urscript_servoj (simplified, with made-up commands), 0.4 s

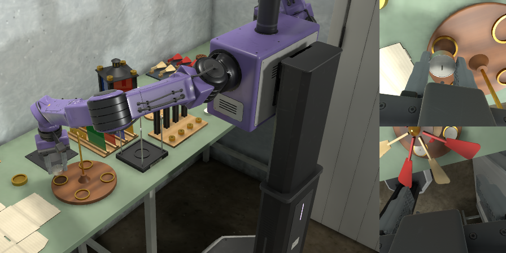R joints 160 -14 -44 129 47 -58 -46, 330 -430 270, 0 0 -100, 0 -100 0, 94. L joints 121 84 35 92 -65 -78 2, 432 528 75, 0 0 -100, -44 -90 0, 37. Torso joints 797. Base. Camera -627 1095 986, 55 -62 -55, -74 -67 2
right: servoj([2.7907, -0.2437, -0.7704, 2.2508, 0.8249, -1.0202, -0.8103])
right: rq_move(0)
left: servoj([2.1191, 1.4589, 0.6106, 1.6086, -1.1346, -1.3696, 0.0393])
left: rq_move(155)
set_torso([0.797])
set_base([0.000, 0.000, 0.0000])

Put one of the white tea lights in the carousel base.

left: servoj([2.0680, 1.4227, 0.5843, 1.5850, -1.1492, -1.2657, 0.0020])
left: rq_move(160)
set_base([0.000, 0.000, 0.0001])
